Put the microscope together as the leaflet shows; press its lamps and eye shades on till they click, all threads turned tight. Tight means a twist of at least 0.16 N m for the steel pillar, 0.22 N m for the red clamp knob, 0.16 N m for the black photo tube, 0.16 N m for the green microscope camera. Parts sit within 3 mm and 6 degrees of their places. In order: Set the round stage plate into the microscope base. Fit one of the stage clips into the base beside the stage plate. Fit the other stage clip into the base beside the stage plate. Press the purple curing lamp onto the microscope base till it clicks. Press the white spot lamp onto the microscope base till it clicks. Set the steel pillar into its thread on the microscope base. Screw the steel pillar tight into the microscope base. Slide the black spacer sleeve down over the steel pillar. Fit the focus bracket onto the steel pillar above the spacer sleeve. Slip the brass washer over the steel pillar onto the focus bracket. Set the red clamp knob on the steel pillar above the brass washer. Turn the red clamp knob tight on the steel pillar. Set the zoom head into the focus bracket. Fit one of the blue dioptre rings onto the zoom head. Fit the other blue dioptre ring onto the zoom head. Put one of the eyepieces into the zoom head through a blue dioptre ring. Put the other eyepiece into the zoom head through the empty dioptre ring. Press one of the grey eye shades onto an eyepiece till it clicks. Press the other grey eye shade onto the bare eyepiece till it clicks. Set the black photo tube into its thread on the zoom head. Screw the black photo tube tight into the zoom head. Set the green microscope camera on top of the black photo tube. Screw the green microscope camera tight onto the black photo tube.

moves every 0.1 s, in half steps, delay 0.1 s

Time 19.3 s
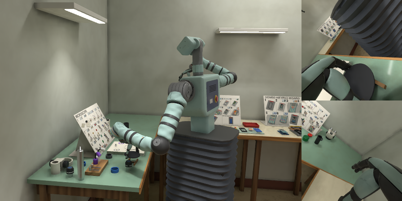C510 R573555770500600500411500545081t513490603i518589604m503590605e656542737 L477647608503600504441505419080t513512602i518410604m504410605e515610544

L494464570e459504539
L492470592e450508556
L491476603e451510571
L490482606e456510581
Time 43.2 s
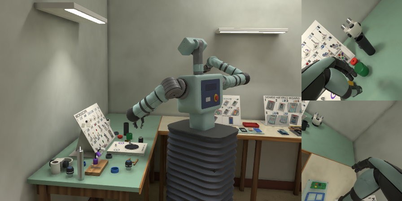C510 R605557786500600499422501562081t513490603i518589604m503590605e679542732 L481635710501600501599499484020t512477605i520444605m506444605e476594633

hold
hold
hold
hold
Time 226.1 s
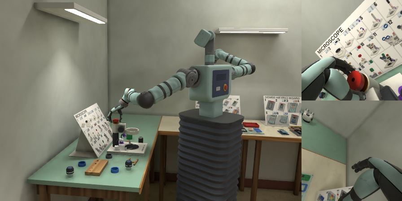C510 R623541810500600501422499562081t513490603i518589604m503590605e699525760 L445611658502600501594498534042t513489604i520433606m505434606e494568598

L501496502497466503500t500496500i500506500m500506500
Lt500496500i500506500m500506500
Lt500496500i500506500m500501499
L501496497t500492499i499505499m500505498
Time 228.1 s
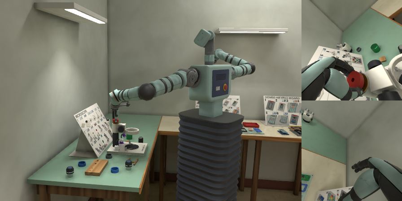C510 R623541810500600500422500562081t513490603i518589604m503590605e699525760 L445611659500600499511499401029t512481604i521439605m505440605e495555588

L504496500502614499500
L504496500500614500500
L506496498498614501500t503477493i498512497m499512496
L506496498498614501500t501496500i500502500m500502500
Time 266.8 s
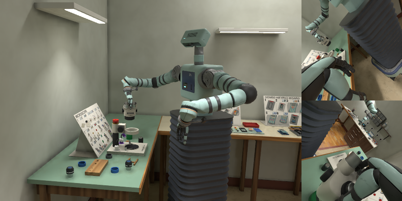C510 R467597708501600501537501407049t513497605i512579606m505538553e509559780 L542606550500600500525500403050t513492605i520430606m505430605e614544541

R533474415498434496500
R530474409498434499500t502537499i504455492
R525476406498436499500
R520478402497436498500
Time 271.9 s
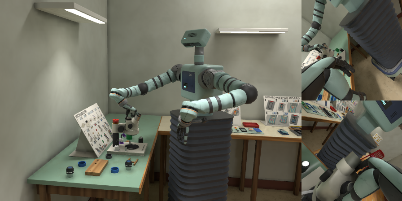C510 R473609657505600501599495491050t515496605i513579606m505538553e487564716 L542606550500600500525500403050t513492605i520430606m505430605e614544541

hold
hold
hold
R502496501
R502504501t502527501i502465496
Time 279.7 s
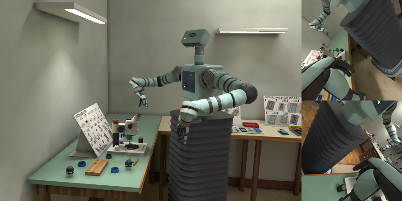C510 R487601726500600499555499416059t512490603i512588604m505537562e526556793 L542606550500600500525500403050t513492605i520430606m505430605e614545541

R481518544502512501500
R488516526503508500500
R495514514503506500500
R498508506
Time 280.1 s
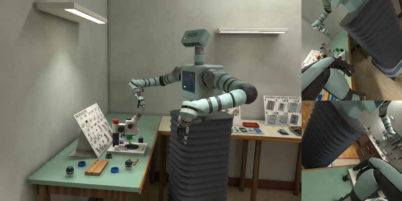C510 R483605734500600500547500412059t512490603i512588604m505537562e529556794 L542606550500600500525500403050t513492605i520430606m505430605e614544541

hold
hold
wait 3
R501498498
hold
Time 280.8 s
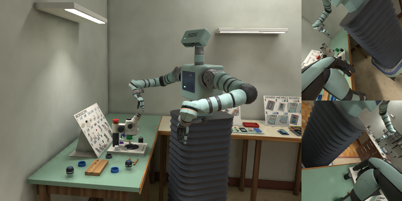C510 R483606734500600501546501411059t512490603i512588604m505537562e529557794 L542606550500600500525500403050t513492605i520430606m505430605e614544541

hold
hold
B500501498
B500505490
B500510479
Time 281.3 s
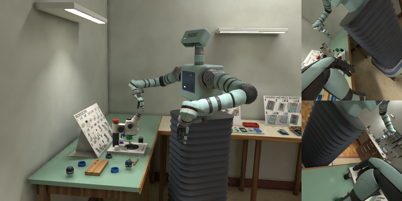C510 R484606734500600500546500411059t512490603i512588604m505537562e531557794 L542606550500600500525500403050t513492605i520430606m505430605e613544539

B500515469
B501520460
B501525450
B501529442
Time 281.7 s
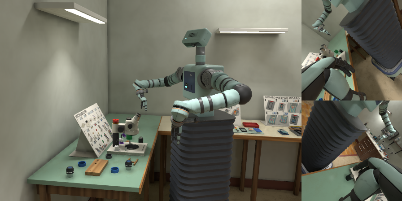C510 R493606737500600500536500407059t512490603i512588604m505537562e548557791 L531606548500600499514500401050t513492605i520430606m505430605e598544528

B502532435
B503534430
B502536426
B502538424
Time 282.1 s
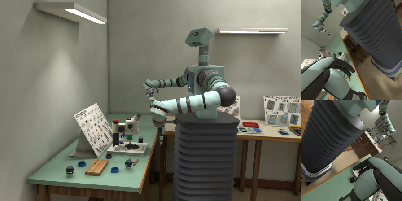C510 R511606740500600500516500401059t512490603i512588604m505537562e577557781 L510606547500600500494500400050t513492605i520430606m505430605e570544514

B503538423
B503538423
B502537425
B502535429
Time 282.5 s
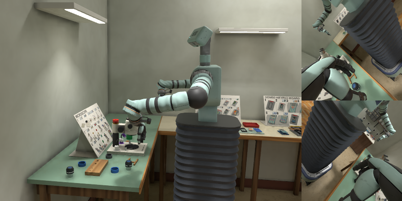C510 R535606738500600501489501401059t512490603i512588604m505537562e606557762 L482606552500600500467500405050t513492605i520430606m505430605e537544504

B502532434
B502529441
B501525449
B501521457
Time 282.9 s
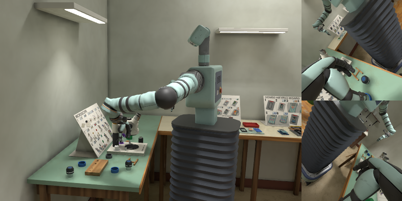C510 R549606733500600501473501404059t512490603i512588604m505537562e625557744 L466606558500600500452500412050t513492605i520430606m505430605e509544503

B501516466
B500511477
B500506488
hold
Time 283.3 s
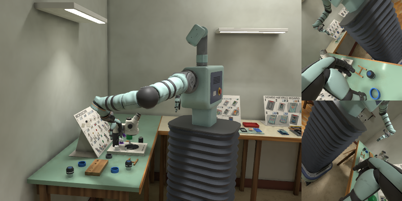C510 R556606730500600501464501407059t512490603i512588604m505537562e632557735 L458606564500600500444500417050t513492605i520430606m505430605e498544504

hold
R502498502
hold
hold
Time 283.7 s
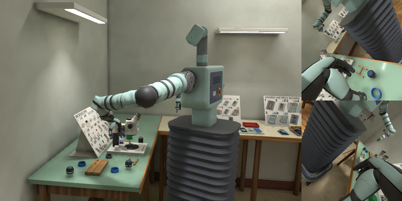C510 R557606730500600500464500407059t512490603i512588604m505537562e632557735 L458606564500600500444500417050t513492605i520430606m505430605e498544504

L497510515500498500500t499503500i500497500m500497500
L492528532500494500500t499505500i500495500m500495500
L491554538500488500500
L493580538500484500500
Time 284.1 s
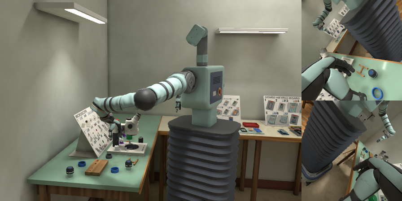C510 R557606730500600500464501407059t512490603i512588604m505537562e632557735 L456613570500600500448500414058t512496605i520425606m505426605e496552507

L495596529500482502500t500501500
L497600517500482502500
L500590508500484502500
L501576504500486502500
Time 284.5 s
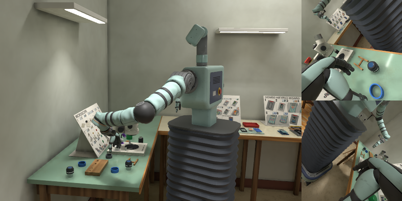C510 R556606730500600500464500407059t512490603i512588604m505537562e632557735 L455632574501600500458500409060t512497605i520425606m505425605e497568513

L502558500500490502500
L502540500
L502518500
hold
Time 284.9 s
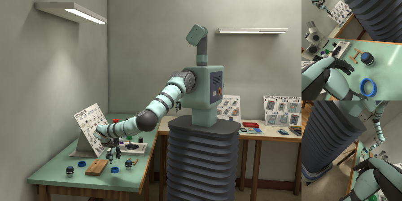C510 R557606730500600500464500407059t512490603i512588604m505537562e632557735 L455644575500600500463500407060t512497605i520425606m505425605e499574516

L502498498
hold
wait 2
L502514500500498500500
L502532500
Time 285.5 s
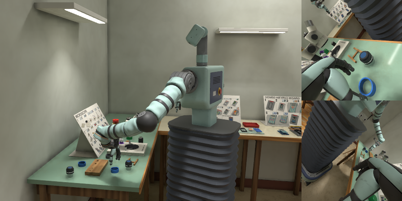C510 R557606730500600500464500407059t512490603i512588604m505537562e632557735 L455645575500600500464500407060t512497605i520425606m505425605e499575517

L502538500
L502536500
L502532500
L502526500
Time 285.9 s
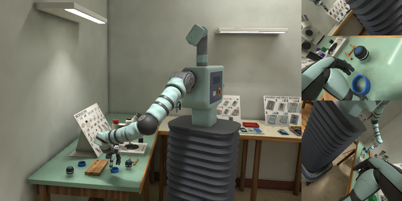C510 R556606730500600500464500407059t512490603i512588604m505537562e632557735 L455654575500600500464500407060t512497605i520425606m505425605e500580521

L502512500
hold
hold
Lt500498500i500501500m500503500
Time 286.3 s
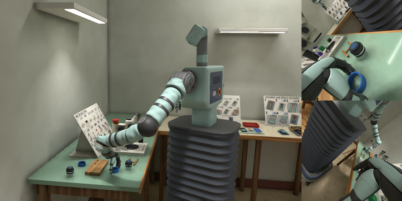C510 R557606730500600500464500407059t512490603i512588604m505537562e632557735 L455657575500600500464500407059t512497605i520425606m505425605e500581522

Lt500496500i500504500m500505500
Lt500496500m500505500
L502498498502500500500t500496500i500503500m500505500
Lt500496500i500504500m500505500
Lt500496500i500504500m500505500
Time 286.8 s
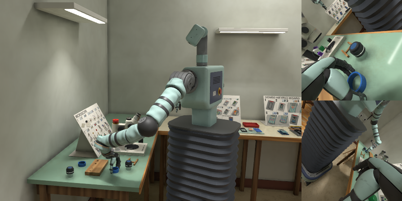C510 R557606730500600500464500407059t512490603i512588604m505537562e632557735 L455657575500600500464501407051t513493605i520429606m505431605e500581522

Lt500496500i500504500m500505500
Lt500496500i500504500m500505500
Lt500496500i500505500m500505500
Lt500501500i500505500m500499500
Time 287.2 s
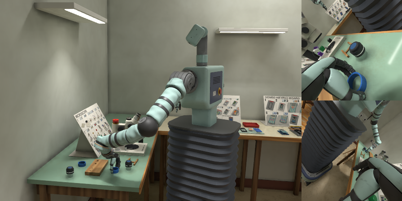C510 R557606730500600500464500407059t512490603i512588604m505537562e632557735 L455657575500600501464501407041t513489605i520434606m505436605e500581522

Lt500501500i500506500m500499500
Li500506500
Lt500496500i500502500m500502500
Lt501489499i500502499m500504499
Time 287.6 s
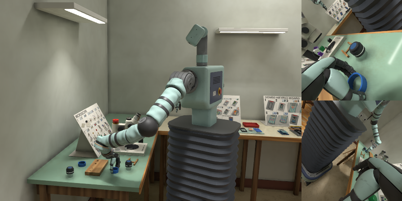C510 R557606730500600500464500407059t512490603i512588604m505537562e632557735 L455657575500600501464501407041t513491605i520439606m505436605e500581522

Lt501484498i499504498m500507498
Lt501485498i499507498
Lt501488499m500506499
Lt501490499i499507499m500505499
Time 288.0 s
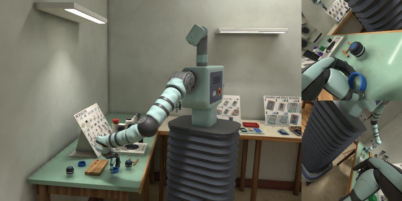C510 R557606730500600500464500407059t512490603i512588604m505537562e632557735 L455657575500600501464501407037t513488604i520438605m505438605e500581522

L502494500
L502478500
L500462500
L500460498
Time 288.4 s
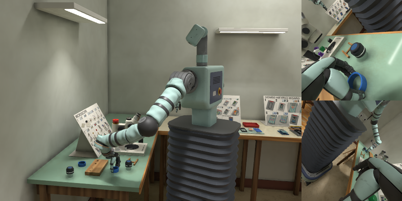C510 R556606730500600500464500407059t512490603i512588604m505537562e632557735 L455654575500600501464501407038t513488605i520438605m505438605e500579520

L502466500
L502478500
hold
hold
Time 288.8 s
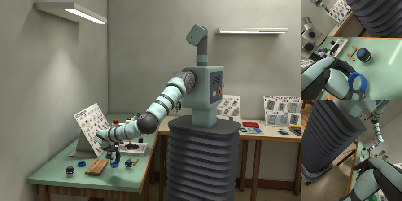C510 R557606730500600500464500407059t512490603i512588604m505537562e632557735 L455648575500600500464501407038t513488605i520438605m505438605e500576518

hold
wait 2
L500496498
hold
hold
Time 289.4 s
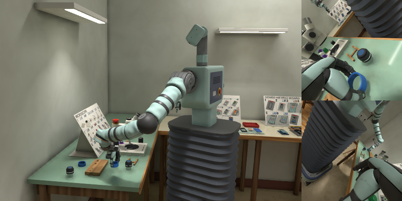C510 R557606730500600500464500407059t512490603i512588604m505537562e632557735 L455648575500600501464501407038t513488605i520438605m505438605e499576518

hold
L504472501500504502500
L507442507499510506500
L515418524500518510500t500489498
L524402540500524512500t500487498m500506499
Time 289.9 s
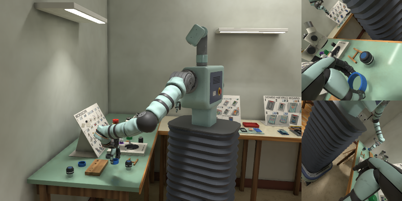C510 R556606730500600500464500407059t512490603i512588604m505537562e632557735 L456640576497600500459499409037t513488605i520438605m505438605e498570514

L535400554499530515500t500486498i500508499
L541406567497534517500t500485498
L544414579497536517500i499508499m500507498
L547420585495538517500
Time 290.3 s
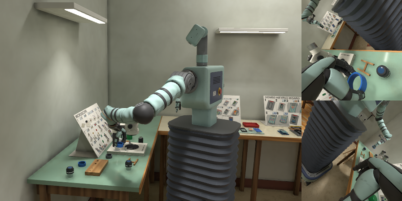C510 R557606730500600500464501407059t512490603i512588604m505537562e632557735 L463619590484599500440490421037t512488604i521438605m505438605e492561514

L550426590494540520500t502485498
L552430592494538520500
L553436594492538520500
L553440598490538520500e430500615
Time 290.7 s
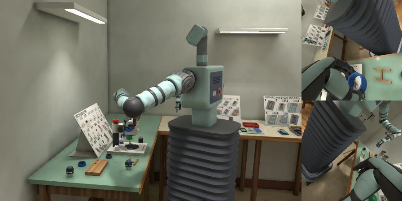C510 R556606730500600500464501407059t512490603i512588604m505537562e632557735 L473604610469595501422476442037t513488604i520438606m505438605e477559530

L552444600489534518500
L550448600489532518500
L546456599489528516500
L540468594490524514500
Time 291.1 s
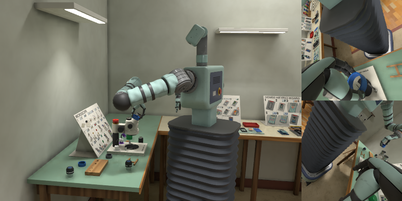C510 R556606730500600500464501407059t512490603i512588604m505537562e632557735 L484592632456590503415459467037t513488604i520438606m505438605e465555561

L527490574494518509500e496492605
L510508553495512505500e507512568
L495518525498506502500
L487522505
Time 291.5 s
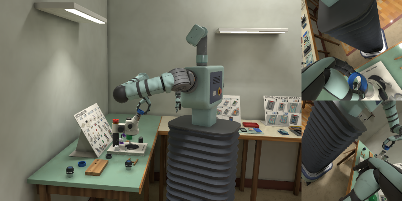C510 R557606731500600500464500407059t512490603i512588604m505537562e632557735 L487592648450587503415451480037t513488604i520438606m505438605e465555578

L491514496t501488499i499507499m500505499
L497502496t501490499i499506499m500504499
hold
hold
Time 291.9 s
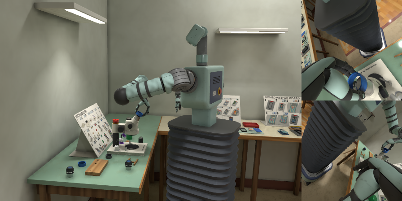C510 R557606730500600500464500407059t512490603i512588604m505537562e632557735 L486595648450587503415452480037t513488605i520438606m505438605e466556577

hold
L499502496500500502500
L499504494
L497506494
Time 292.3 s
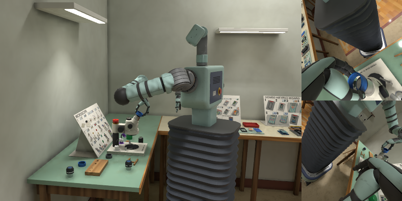C510 R557606730500600500464500407059t512490603i512588604m505537562e632557735 L486595648449586503415451480037t513488605i520438606m505438605e466557577

L495506497
L496506499
L496506499
L495506497
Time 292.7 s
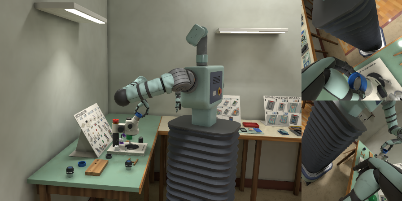C510 R557606730500600500464500407059t512490603i512588604m505537562e632557735 L485597648449586503415451480037t513488605i520438606m505438605e466558577

L495506497
L496508499
L496508499
L495506497
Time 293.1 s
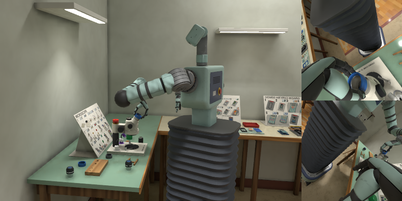C510 R557606730500600500464500407059t512490603i512588604m505537562e632557735 L484599648449586503415451480037t513488605i520438606m505438605e467560576

L495506497
L496506499
L496506499
L495508497
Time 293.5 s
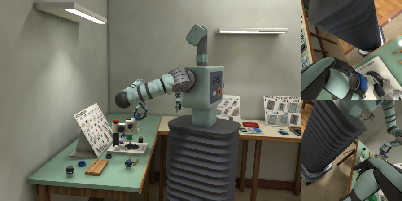C510 R557606730500600500464500407059t512490603i512588604m505537562e632557735 L482601648449586503415451480037t513488605i520438606m505438605e467561576

L495506497t499489499
L498502498
hold
Lt500487498i500507499m500505499
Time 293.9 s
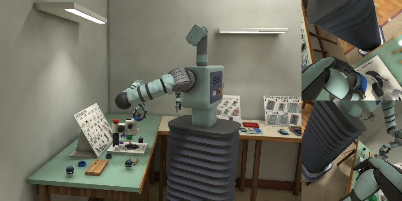C510 R557606730500600500464500407059t512490603i512588604m505537562e632557735 L482603648449586503415451480037t513488605i521438606m505438605e468562575

Lt500485498m500506499
Lt500488499i499506499m500505499
Lt500496500i499502500m500501500
Lt500501500i499499500m500499500
Lt500501500i500498500m500498500
Lt500502500i500498500m500498500
Lt500503500i500498500m500497500
Lt500505500i500493500m500493500
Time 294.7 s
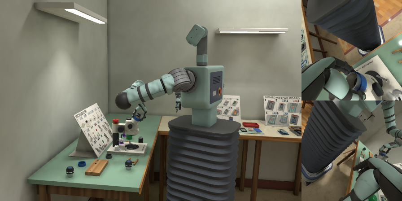C510 R557606730500600500464500407059t512490603i512588604m505537562e632557735 L481603648449586503415451480042t513491605i520436606m505436605e468562575

Lt500503500i500493500
Lt500501500m500495500
Lt500499500
L502496498
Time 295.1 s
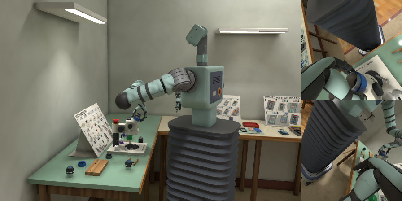C510 R557606730500600500464500407059t512490603i512588604m505537562e632557735 L481603648449586503415451480052t513494605i520429606m505429605e468562575

L507486497
L513472495
L518462486504496499500
L513460473507488497500t500503500i500496500m500496500
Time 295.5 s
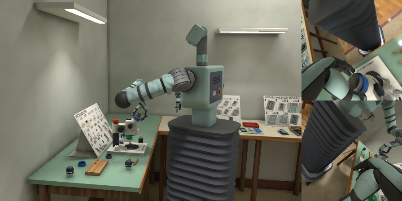C510 R557606730500600500464500407059t512490603i512588604m505537562e632557735 L483599648449586504415451480051t513493605i520429606m505429605e466559575

L491466443513476493500t500504500m500495500e496494425
L463474413518466488500m500496500e507504378
L442488399522456486500e525508355
L428500400524450485500e543506353
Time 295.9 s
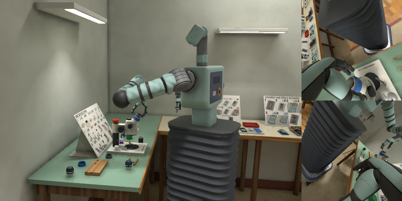C510 R557606730500600500464500407059t512490603i512588604m505537562e632557735 L479593634454589504419460457058t513496605i520425606m505425605e468558551

L419506410524444485500e554504367
L417512418523442483500e558502389
L415516427521440484500e555504414
L412520435520440486500
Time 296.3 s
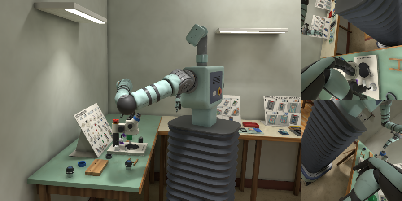C510 R557606730500600500464500407059t512490603i512588604m505537562e632557735 L460595613466594503446483417059t513497605i520425606m505424605e480559526

L413524441518440486500
L413526448516438487500
L412532454516438487500
L412538458513438485500
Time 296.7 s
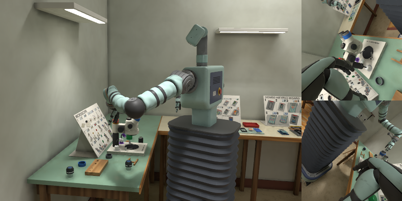C510 R557606730500600500464500407059t512490603i512588604m505537562e632557735 L443601603475597502483497402059t513497605i520425606m505424605e487562519

L411544462511438486500
L412550468510436488500
L414562474508436488500
L417572479506436487500
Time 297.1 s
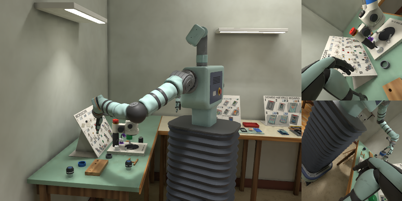C510 R557606730500600500464500407059t512490603i512588604m505537562e632557735 L421614595488599501536506407059t513497605i520425606m505424605e487568523

L426584486504438487500
L439594491502444489500e492550565
L458590496500454492500
L475582499499462494500
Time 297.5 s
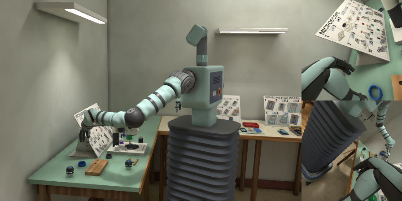C510 R556606730500600500464501407059t512490603i512588604m505537562e632557735 L408631592497600501568503427059t513497605i520425606m505424605e484577536

L488566500497474496500
L496546503500484498500
L502524502500490500500
hold
